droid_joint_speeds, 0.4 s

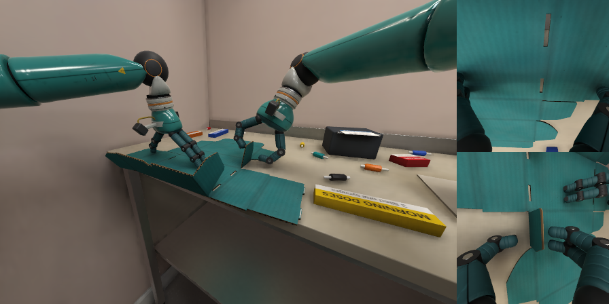R joints 101 10 -60 30 103 -83 -50, 563 123 29, -24 46 -85, 12 89 45, 44, tips 0 -31 130, 12 29 130, -12 30 131. L joints 55 66 -28 100 -109 92 117, 518 331 -2, 15 -4 -99, 17 99 -1, 126, tips 0 102 125, 12 -103 128, -12 -102 129. Torso joints 440. Base. Head 22 19. Camera 190 34 162, 88 35 -32, 37 -93 0

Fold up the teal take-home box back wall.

[-0.01, 0.01, 0.00, 0.02, 0.00, 0.00, 0.01, 0.72, 0.000, 0.015, 0.000, 0.000, -0.012, 0.000, 0.000, -0.013, 0.000, 0.00, 0.00, 0.00, 0.00, 0.00, 0.00, 0.00, 0.00, 0.000, 0.000, 0.000, 0.000, 0.000, 0.000, 0.000, 0.000, 0.000, 0.000, 0.000, 0.000, 0.000, 0.00, 0.00]
